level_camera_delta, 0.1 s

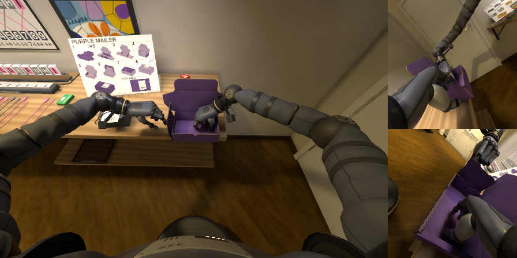R 45 545 429, 0 100 1, -100 0 0, 23, tips 14 20 124, 15 72 125, 7 44 75, -10 40 66, -22 39 60. L -141 466 389, 49 87 1, -87 49 -3, 20, tips 15 -22 125, 15 -71 125, 6 -43 74, -10 -40 66, -22 -39 60. Base. Head 0 52. Camera 1362, 0 79 62, 100 0 0

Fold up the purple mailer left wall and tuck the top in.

R506519498499500499485t500503500i500492499m500500500r500500500l500500500 L524503503500502485501t500499500i500499500m500500500r500500499l500500500 E499500
